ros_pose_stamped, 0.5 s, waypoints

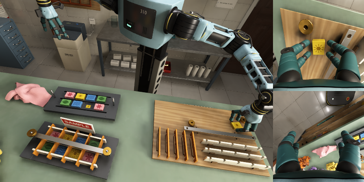R 383 -360 1096, 0 0 -100, 0 100 0, 112, tips 19 -66 131, 19 66 131, -19 66 131, -19 -66 131. L 115 671 886, 0 -1 -100, 75 66 -1, 43, tips 18 29 131, 19 -30 131, -19 -30 131, -19 30 131. Base. Camera 734 432 1500, -56 -35 -75, -60 80 7
right_pose: {position: {x: 0.3826, y: -0.3599, z: 1.0963}, orientation: {x: 0.000, y: -1.000, z: 0.000, w: 0.001}}
right_gripper: {position: 0.1117}
right_thumb: {thumb_x: 0.0186, thumb_y: -0.0659, thumb_z: 0.1311}
right_index: {index_x: 0.0186, index_y: 0.0658, index_z: 0.1312}
right_middle: {middle_x: -0.0186, middle_y: 0.0658, middle_z: 0.1312}
right_ring: {ring_x: -0.0186, ring_y: -0.0658, ring_z: 0.1312}
left_pose: {position: {x: 0.1154, y: 0.6709, z: 0.8858}, orientation: {x: -0.410, y: -0.912, z: 0.004, w: 0.001}}
left_gripper: {position: 0.0429}
left_thumb: {thumb_x: 0.0185, thumb_y: 0.0293, thumb_z: 0.1307}
left_index: {index_x: 0.0186, index_y: -0.0298, index_z: 0.1310}
left_middle: {middle_x: -0.0186, middle_y: -0.0298, middle_z: 0.1313}
left_ring: {ring_x: -0.0186, ring_y: 0.0298, ring_z: 0.1307}
base: {forward: 0.0000, left: 0.0000, turn_left: 0.000}

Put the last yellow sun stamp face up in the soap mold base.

right_pose: {position: {x: 0.3825, y: -0.3600, z: 1.0963}, orientation: {x: 0.000, y: -1.000, z: 0.000, w: 0.001}}
right_thumb: {thumb_x: 0.0186, thumb_y: -0.0658, thumb_z: 0.1312}
right_index: {index_x: 0.0186, index_y: 0.0657, index_z: 0.1312}
right_middle: {middle_x: -0.0186, middle_y: 0.0657, middle_z: 0.1312}
right_ring: {ring_x: -0.0186, ring_y: -0.0657, ring_z: 0.1312}
left_pose: {position: {x: 0.1153, y: 0.6708, z: 0.8806}, orientation: {x: -0.408, y: -0.913, z: 0.000, w: 0.001}}
left_gripper: {position: 0.0268}
left_thumb: {thumb_x: 0.0184, thumb_y: 0.0216, thumb_z: 0.1307}
left_index: {index_x: 0.0186, index_y: -0.0205, index_z: 0.1311}
left_middle: {middle_x: -0.0186, middle_y: -0.0193, middle_z: 0.1314}
left_ring: {ring_x: -0.0186, ring_y: 0.0229, ring_z: 0.1308}
base: {forward: 0.0000, left: 0.0001, turn_left: 0.000}
